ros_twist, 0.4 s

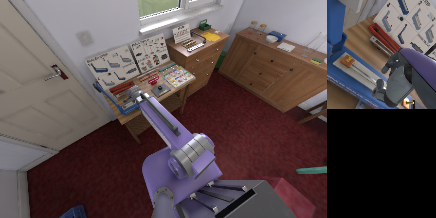R 651 138 87, 0 -1 -100, 98 22 0, 2, tips 18 32 104, 18 63 105, 6 36 86, -8 32 78, -18 32 71. Base. Camera 19 142 831, 49 -23 -84, -43 -90 0

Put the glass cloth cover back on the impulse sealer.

twist: {linear: {x: 0.000, y: 0.000, z: 0.000}, angular: {x: 0.00, y: 0.00, z: 0.00}}
gripper: {position: 0.075}
thumb: {thumb_x: -0.001, thumb_y: -0.090, thumb_z: 0.045}
index: {index_x: 0.012, index_y: 0.094, index_z: 0.035}
middle: {middle_x: -0.002, middle_y: 0.134, middle_z: 0.090}
ring: {ring_x: 0.000, ring_y: 0.000, ring_z: 0.000}
little: {little_x: 0.000, little_y: 0.000, little_z: 0.000}
cmd_vel: {linear: {x: 0.000, y: 0.000}, angular: {z: 0.000}}
